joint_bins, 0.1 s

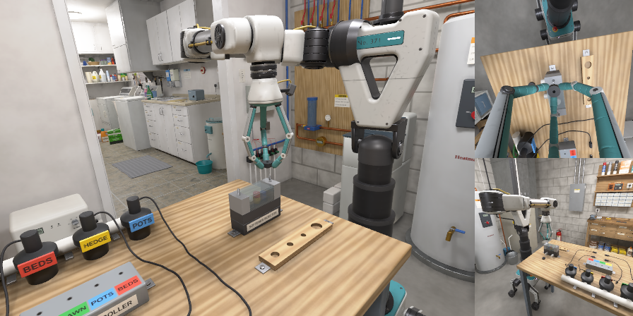R joints 100 50 -98 122 -86 86 -156, 379 -133 147, 0 0 -100, 68 73 0, 22, tips 0 -18 199, 15 9 199, -15 9 199. Torso joints 394. Base. Camera 858 274 365, -65 -70 -30, -71 70 -7

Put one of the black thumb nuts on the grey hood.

126 128 126 131 125 126 130 11 128 128 128 128 128 128 128 128 128 128 128 128 128
